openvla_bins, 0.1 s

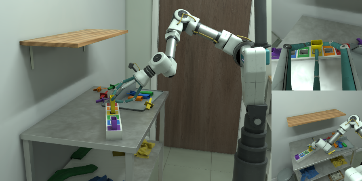R -101 44 1516, -77 62 17, 30 11 95, 32, tips 0 -28 199, 25 14 199, -9 5 195. Base. Camera 567, 1 -96 -27

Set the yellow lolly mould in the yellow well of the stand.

127 132 129 128 128 128 24 128 128 128 128 128 128 128 128 128 128 128 128
